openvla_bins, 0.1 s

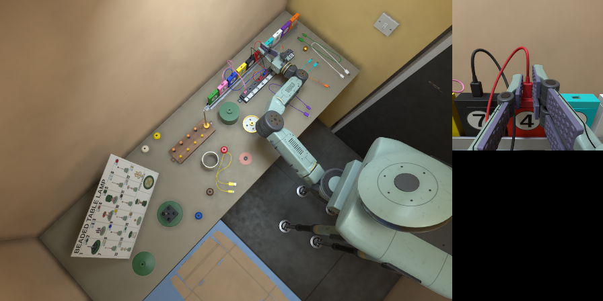R 185 -519 1468, -72 -67 19, 70 -70 17, 12. Base. Camera 1440, 1 -23 -97

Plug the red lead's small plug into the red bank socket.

128 128 128 128 128 128 51 128 128 128
